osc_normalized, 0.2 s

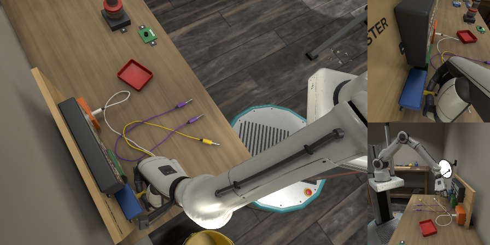R 638 391 38, 22 42 -88, 56 -79 -24, 0, tips 20 52 154, 26 79 157, 9 63 89, -15 61 79, -31 59 72. Base. Camera 574 400 745, -1 -34 -94, -97 -21 9

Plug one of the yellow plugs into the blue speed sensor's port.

[-0.033, -0.029, -0.006, 0.000, -0.001, 0.053, 1.00, 0.000, 0.000, 0.000, 0.000, 0.000, 0.000, 0.000, 0.000, 0.000, 0.000, 0.000, 0.000, 0.000, 0.000, 0.000, 0.003, 0.001, 0.000]
